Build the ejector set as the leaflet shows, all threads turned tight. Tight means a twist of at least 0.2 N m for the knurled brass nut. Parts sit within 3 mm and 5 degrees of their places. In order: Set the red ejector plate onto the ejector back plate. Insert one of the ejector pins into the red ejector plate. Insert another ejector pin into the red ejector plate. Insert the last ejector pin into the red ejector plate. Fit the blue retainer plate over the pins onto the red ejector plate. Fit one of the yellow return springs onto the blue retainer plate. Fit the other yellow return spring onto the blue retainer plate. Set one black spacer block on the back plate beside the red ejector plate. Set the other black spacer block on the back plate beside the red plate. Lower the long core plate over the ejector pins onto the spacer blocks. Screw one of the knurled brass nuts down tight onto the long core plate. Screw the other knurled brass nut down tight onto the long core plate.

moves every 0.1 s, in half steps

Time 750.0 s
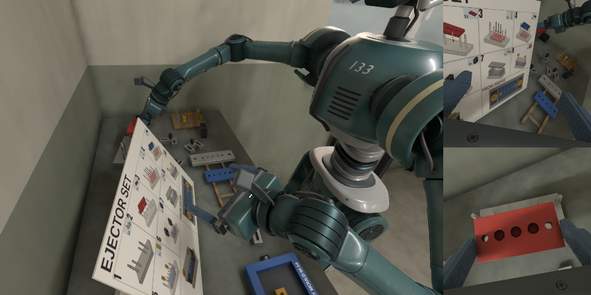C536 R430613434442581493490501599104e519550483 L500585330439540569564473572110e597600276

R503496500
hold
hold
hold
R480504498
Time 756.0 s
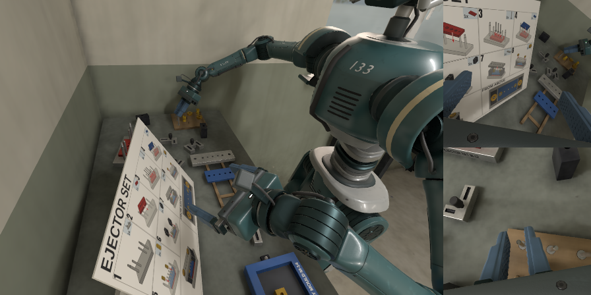C536 R458628487450578462441500581020e553554513 L500585330439540569564473572110e597600276

hold
hold
R500500500500500500480
hold
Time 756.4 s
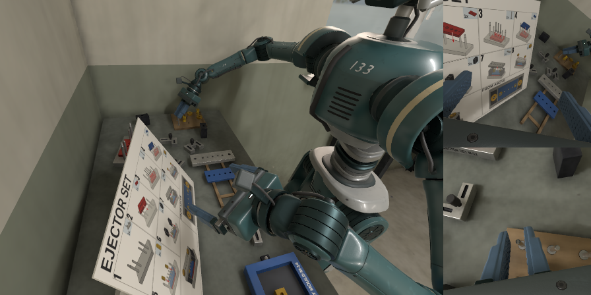C536 R458630487449578463441500581019e553554512 L500585330439540569564473572110e597600276

hold
hold
hold
hold
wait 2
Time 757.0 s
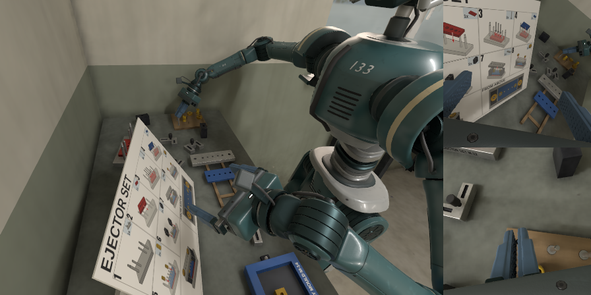C536 R457630487449578463441500581005e553554512 L500585330439540569564473572110e597600276

R500486500
R500472497500498500500
R498448489500492500500
R497434473500482500500
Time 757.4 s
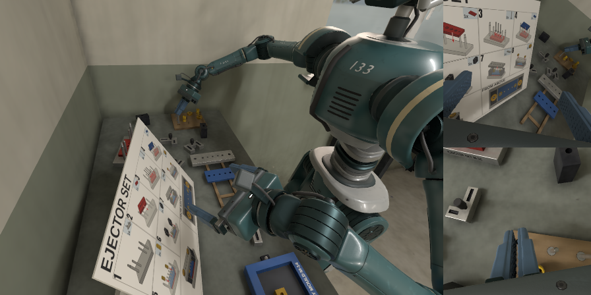C536 R457624486450578461439500579005e554552513 L500585330439540569564473572110e597600276

R490434444500472500500e480480493
R485446416500464500500e461490483
R481456399500462500500
R481462394500460500500
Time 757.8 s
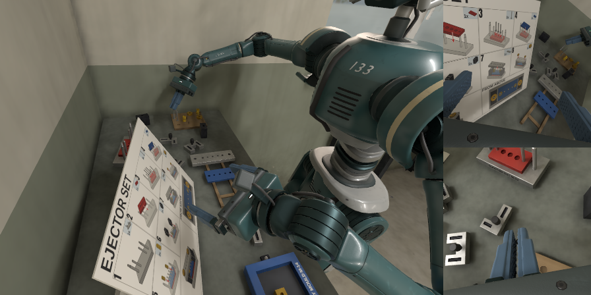C536 R454612470461578451422500563005e547550510 L500585330439540569564473572110e597600276

R481462394500460500500
R483464398500462500500
R488472416500470500500
R491478440500478500500
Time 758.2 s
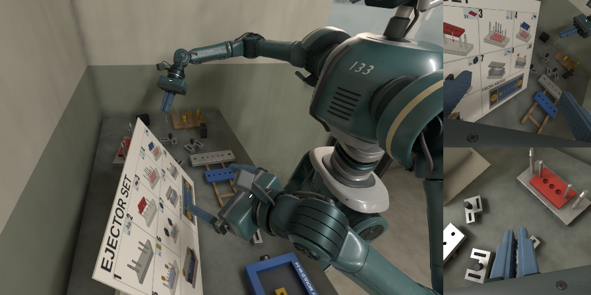C536 R451605449475578442408501540005e535551502 L500585330439540569564473572110e597600276

R495488469500488500500
hold
R500500500
hold
hold
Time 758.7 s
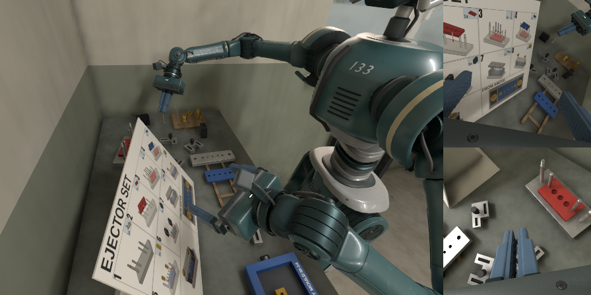C536 R450603445479578441406501535005e533550500 L500585330439540569564473572110e597600276

hold
hold
R499502502
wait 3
B503498505
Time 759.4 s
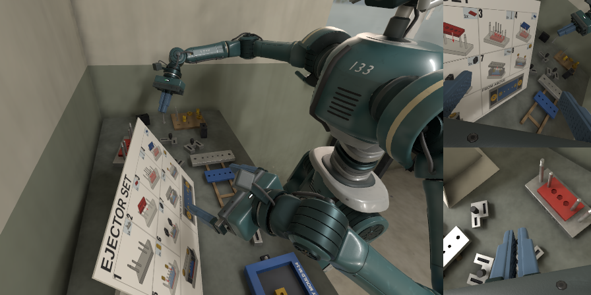C536 R450603445479578441406501535005e533551500 L500585330439540569564473572110e597600276

B514492519
B527484538
B537479551
B538478552
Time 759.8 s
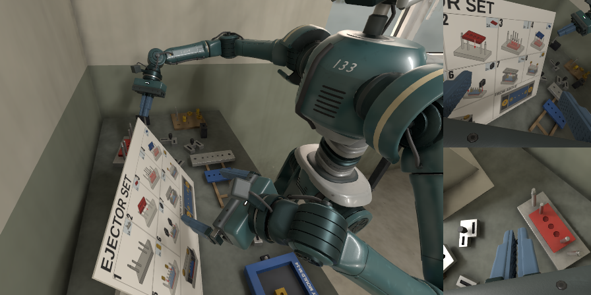C536 R435603435484578439403501526005e513551497 L496585325433540563557473578110e598600281

R500500500500498500500 B532482543
B518490525
hold
hold
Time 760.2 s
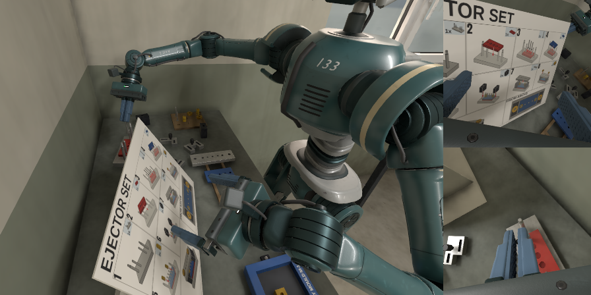C536 R422604424490578438401501516005e493551492 L492585320428540557550473582110e597600284

hold
hold
R498502499
hold
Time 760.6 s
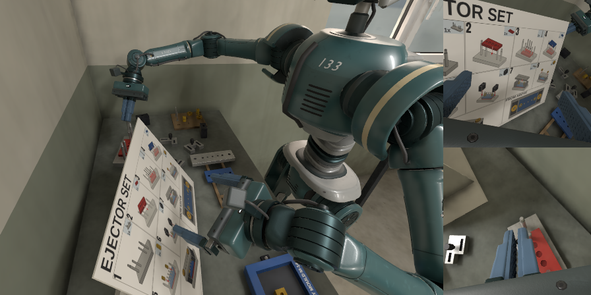C536 R423604425490577438401501517005e495551493 L492585320428540557550473582110e597600284

hold
hold
R500502500
R500512500
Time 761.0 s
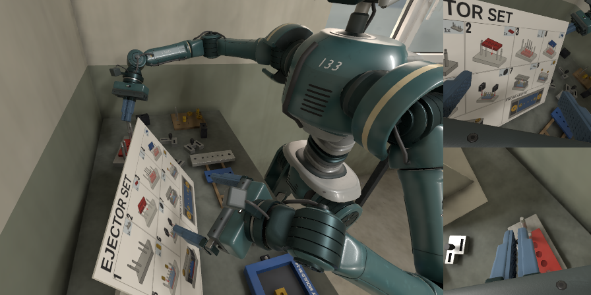C536 R423604425490577438401500517005e495551493 L492585320428540557550473582110e597600284

R501520498
R498516499
hold
R500500500
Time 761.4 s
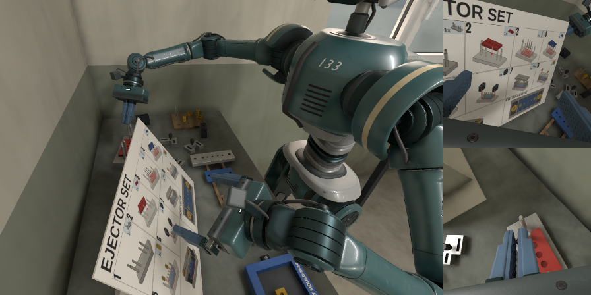C536 R423606425490578438401501517005e494552492 L492585320428540557550473582110e597600284

hold
R497500500
R482502502500502500500
R466506503
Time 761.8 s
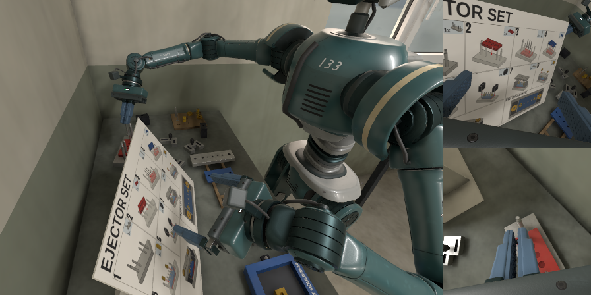C536 R420607425489577438402501518005e494552491 L493585320428540557550473582110e597600284

R474524502
R490544500
R499554502
R500554500
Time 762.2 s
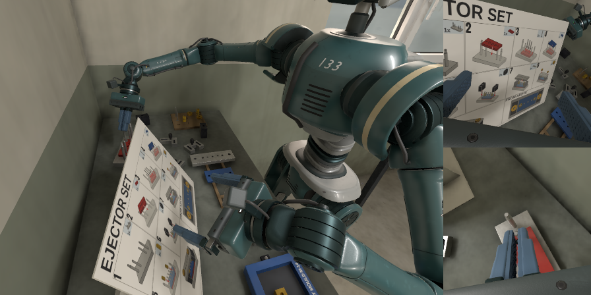C536 R418616425489577438402501518005e492556487 L492585320428540557550473582110e597600284

R500550500
R500542500
R500524500
hold
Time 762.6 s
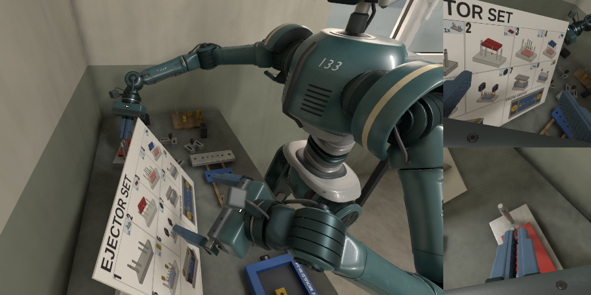C536 R418623425489577438402501518005e491560485 L492585320428540557550473582110e597600284

hold
hold
hold
R499504502
R499510502498500499500
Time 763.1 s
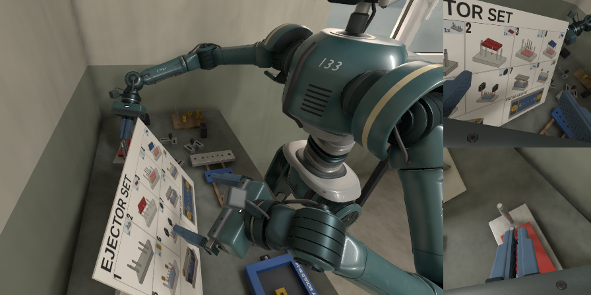C536 R418623425489577438402501518005e491560485 L492585320428540557550473582110e597600284

R500512500
R500510500
R500506500
hold
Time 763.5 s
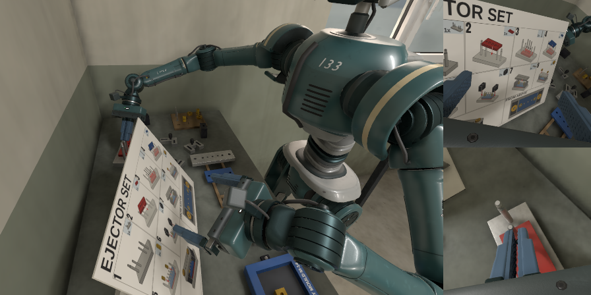C536 R418625425489577437402501518005e491561484 L492585320428540557550473582110e597600284

hold
R500502500500500500511
hold
hold
hold
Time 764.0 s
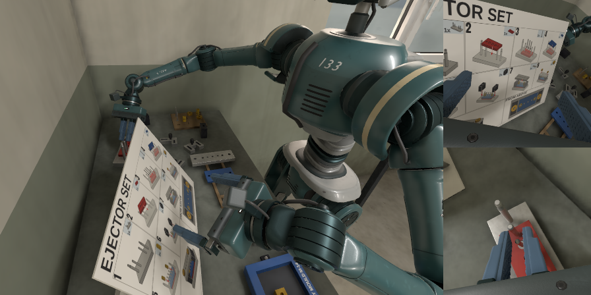C536 R418625425490577437402501518016e491561484 L492585320428540557550473582110e597600284

hold
hold
R498484499
R498466499500502500500
R499450502500508500500
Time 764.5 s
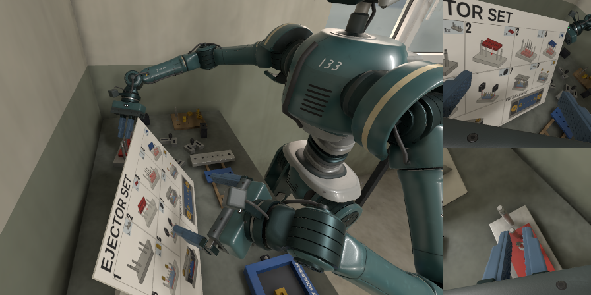C536 R418621425489577437402501519016e491560485 L492585320428540557550473582110e597600284

R499446504500518500500
R498460506500528500500
R498480506500536500500
R499492509500538500500
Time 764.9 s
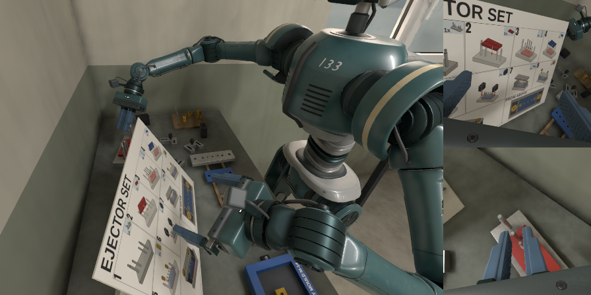C536 R417614426476577442408501540016e495555492 L492585320428540557550473582110e597600284

R498492510500540500500e516474526
R500492514500540500500
R501492516500540500500
R502494518500540500500
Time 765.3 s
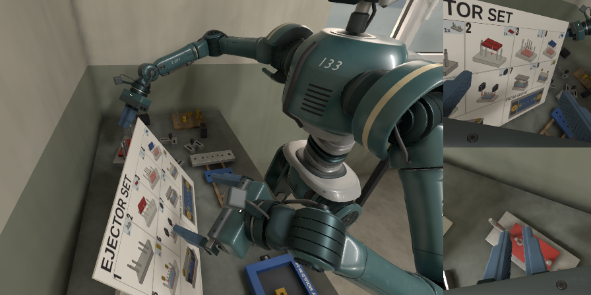C536 R417612430460578452423500564016e498550497 L492585320428540557550473582110e597600284

R501492520500540500500
R501492523498540499500
R504492525498540499500
R507492529500540500500
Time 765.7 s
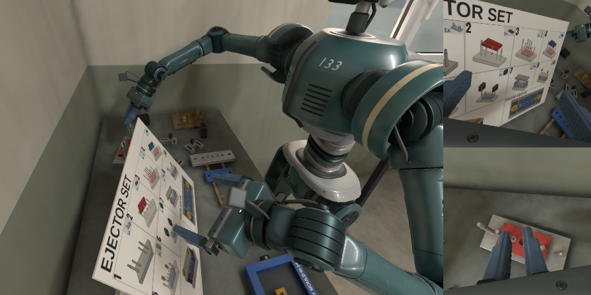C536 R418611434449578463442501581016e501547500 L492585320428540557550473582110e597600284

R507492532500540500500
R508492537500540500500
R512492542500540500500
R516492547500540500500
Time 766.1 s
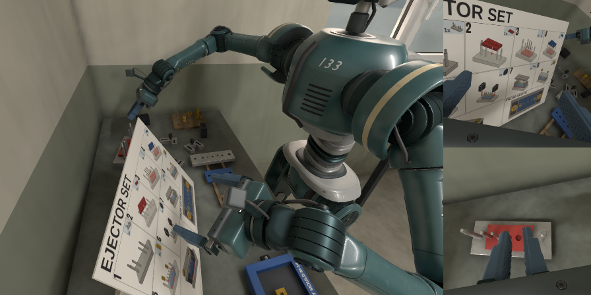C536 R420609443440578482471500596016e504546503 L492585320428540557550473582110e597600284

R518492551500540500500e519492518
R522494559500540500500
R525494566500540500503
R528496575500540500500
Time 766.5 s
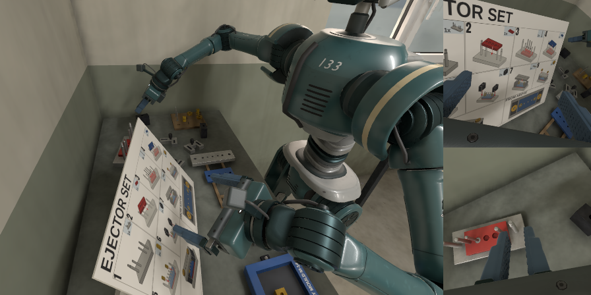C536 R425608456437578500500500600019e509546508 L492585320428540557550473582110e597600284

R532498583501538498510
R535500590500538497500
R538502592500540500511
R540504593500540500500
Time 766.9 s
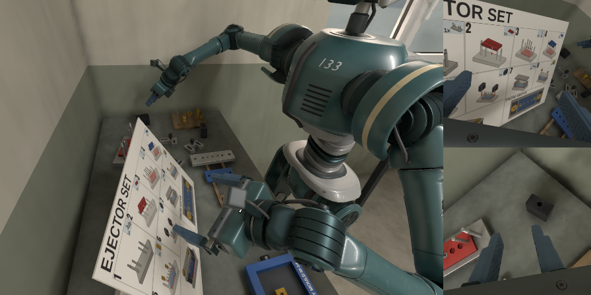C536 R433608475440578518528500596038e518545514 L492585320428540557550473582110e597600284

R539506591500538500505
R536508584500538500500
R532510576500540500500
R529512567501540498500
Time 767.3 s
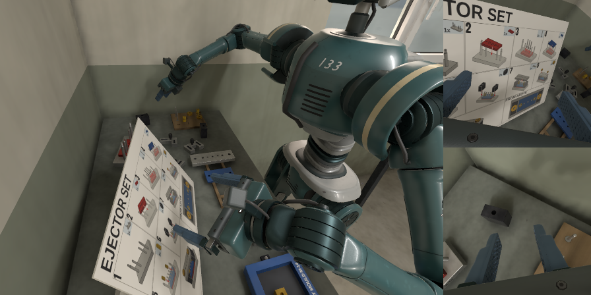C536 R441609492447578534554500584042e526545518 L492585320428540557550473582110e597600284

R526512560501540498500
R523512550500538500500
R521512544500540500500
R520512538500540500500
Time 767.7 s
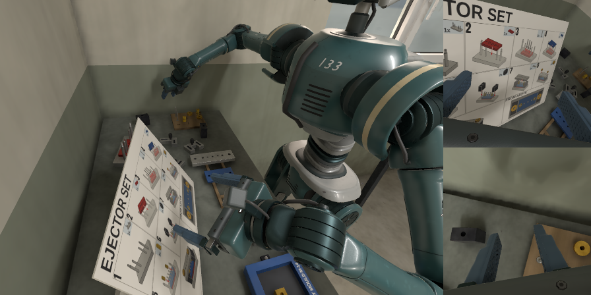C536 R446612503460578548576500565042e527545518 L493585320428540557550473582110e597600284

R517512531500538500500
R517512529500538500500
R514512525501540498500
R513512519501540498500
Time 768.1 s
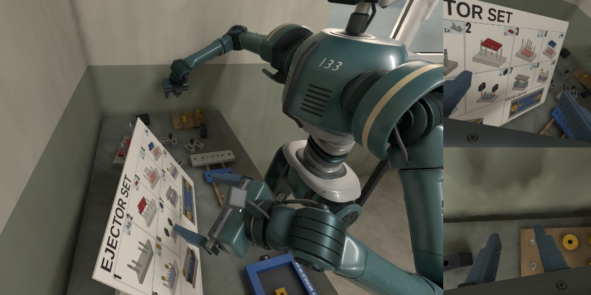C536 R450614508475578557591499541042e523546516 L493585320428540557550473582110e597600284

R513512516500538500500
R513510516500538500500e470498487
R511514512500536500500
R507526507500528500500
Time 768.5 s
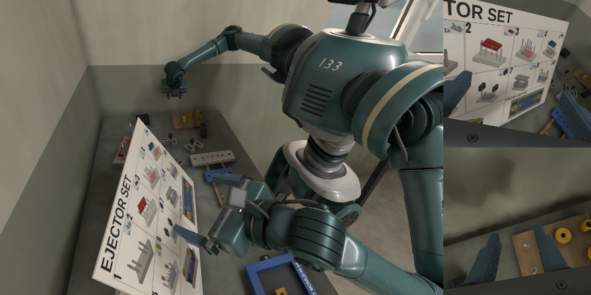C536 R452617511491578562599499515042e517546513 L492585320428540557550473582110e597600284

R507540505501518498500
R503528502
hold
hold
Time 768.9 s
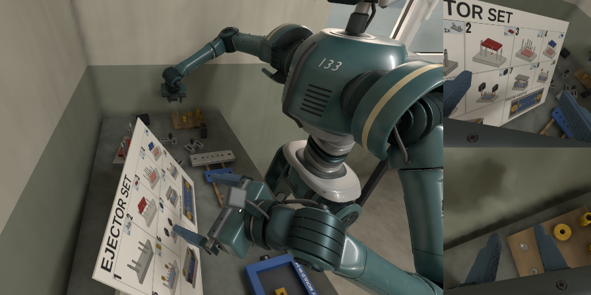C536 R453622511495578563600499510042e514548511 L492585320428540557550473582110e597600284

R500500500
R500504500499500502486
R498516499
R500528497499500502479
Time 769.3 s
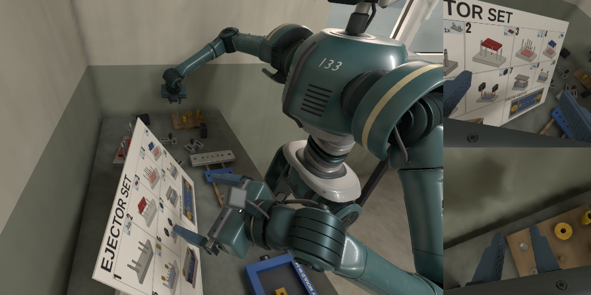C536 R453624511494578562600500510027e514548511 L493585320428540557550473582110e597600284

R500536497
R500538500
R500524500
R500508500
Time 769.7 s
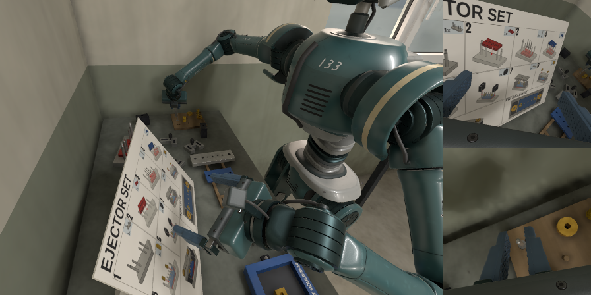C536 R453630511494578562600500510020e512550510 L492585320428540557550473582110e597600284

hold
R500500500500500500480
hold
hold
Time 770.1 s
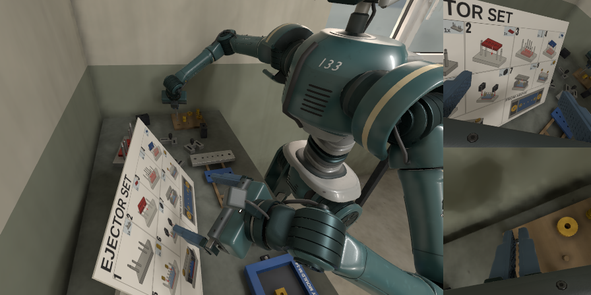C536 R453630511494578562600500510006e512550510 L492585320428540557550473582110e597600284

hold
hold
hold
R500486500
R498472499500498500500
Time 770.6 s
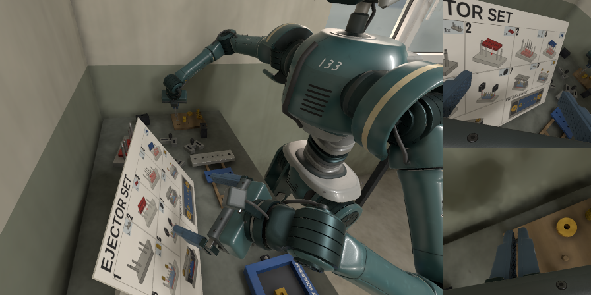C536 R453628511494578562600500510005e513550510 L492585320428540557550473582110e597600284

R494456488500492500500
R487448476500482500500
R477448462500472500500
R473454454501464498500
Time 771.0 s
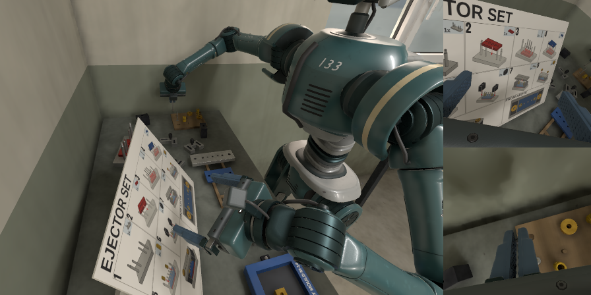C536 R450619506486578561598500522005e515547512 L492585320428540557550473582110e597600284

R471460448501462498500
R467464445500460500500
R468466444499460502500
R468468444500462500500
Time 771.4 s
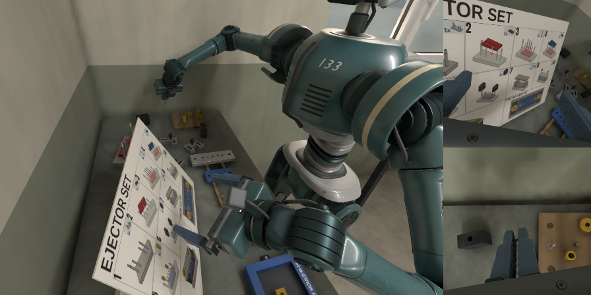C536 R444611495470578555587499549005e515546512 L492585320428540557550473582110e597600284

R470470442500462500500
R468474441500460500500
R471478443500460500500
R471480443500462500500
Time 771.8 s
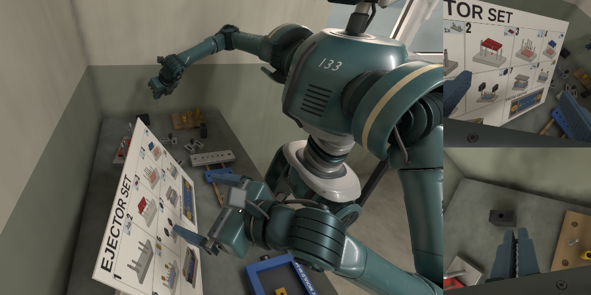C536 R436605482454578542567499574005e513545510 L492585320428540557550473582110e597600284

R471482443499462502500e491490496
R471484443499460502500
R475486446500460500500
R476488447500462500500
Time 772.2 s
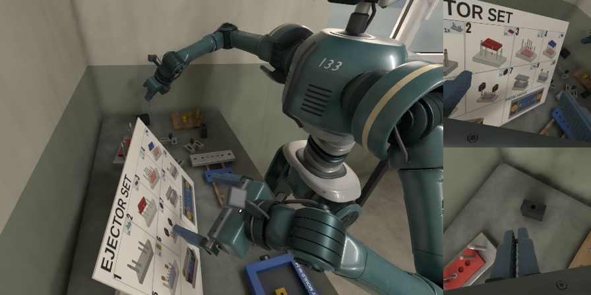C536 R430602470444578527544500590005e511544509 L492585320428540557550473582110e597600284

R475488448500462500500
R475490448500460500500
R478494451500460500500
R482496453500460500500
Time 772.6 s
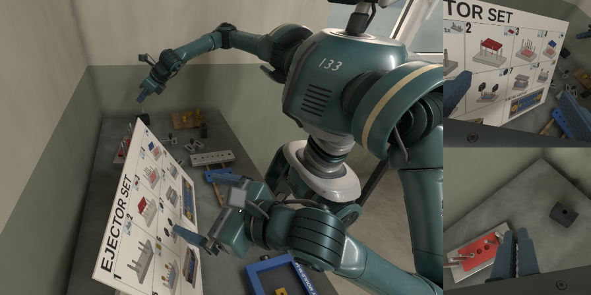C536 R425600459439578510516500599005e509544508 L492585320428540557550473582110e597600284

R482498456500462500500
R481498457500462500500
R484498457498460499500
R486498461498460499500
